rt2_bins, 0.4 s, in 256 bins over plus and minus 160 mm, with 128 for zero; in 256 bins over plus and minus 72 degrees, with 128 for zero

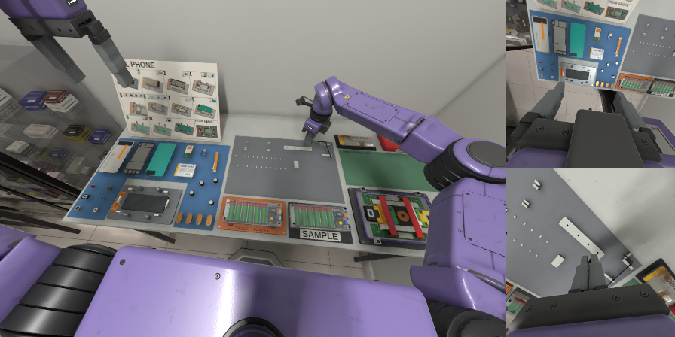R 595 -156 869, 1 0 -100, 83 -55 0, 6. L 406 346 1198, 0 0 -100, 0 -100 0, 94. Base. Head 7 58. Camera 119 8 1381, 53 7 -85, 12 -99 0

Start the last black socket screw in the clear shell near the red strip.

0 70 191 128 127 128 195 254 128 128 128 128 128 128 0 128 128 128 128 128
